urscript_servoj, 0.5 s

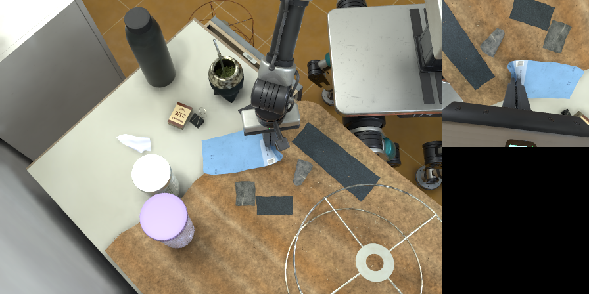R joints -8 65 37 91 126 -43 -26, 469 295 20, 1 0 -100, 99 12 1, 2. Torso joints 231. Camera 493 739 1209, 8 -34 -94, -100 0 -9
servoj([-0.1381, 1.1358, 0.6415, 1.5916, 2.2018, -0.7449, -0.4606])
rq_move(250)
set_torso([0.231])

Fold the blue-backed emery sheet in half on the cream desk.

servoj([-0.0595, 1.0722, 0.7774, 1.5626, 2.3565, -0.9551, -0.5813])
rq_move(246)
